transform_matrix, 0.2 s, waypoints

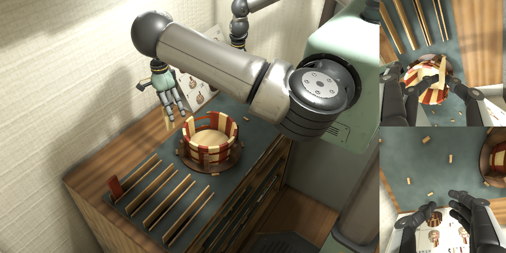R 562 -261 199, 0 0 -100, 3 100 0, 24, tips 0 -22 145, 23 20 146, 0 20 146, -23 20 146. L 595 136 263, -11 4 -99, 95 -28 -12, 5, tips 0 11 144, 23 -85 142, 0 -12 146, -23 -84 143. Base. Camera -62 683 951, 51 -52 -68, -74 -67 -5
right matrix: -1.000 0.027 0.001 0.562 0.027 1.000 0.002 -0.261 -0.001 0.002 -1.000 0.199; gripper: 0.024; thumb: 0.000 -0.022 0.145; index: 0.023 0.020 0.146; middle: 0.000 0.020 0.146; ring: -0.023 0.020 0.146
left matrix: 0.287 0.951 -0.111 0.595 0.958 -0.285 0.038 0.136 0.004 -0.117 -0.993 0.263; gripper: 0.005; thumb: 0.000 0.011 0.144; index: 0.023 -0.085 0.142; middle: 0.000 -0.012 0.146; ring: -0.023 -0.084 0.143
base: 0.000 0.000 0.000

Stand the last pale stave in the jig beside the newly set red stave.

right matrix: -1.000 0.027 0.002 0.562 0.027 1.000 0.002 -0.262 -0.002 0.002 -1.000 0.199
left matrix: 0.457 0.882 -0.112 0.584 0.889 -0.454 0.057 0.072 -0.001 -0.125 -0.992 0.267; gripper: 0.000; thumb: 0.000 0.000 0.139; index: 0.023 -0.081 0.144; middle: 0.000 0.006 0.138; ring: -0.023 -0.083 0.144
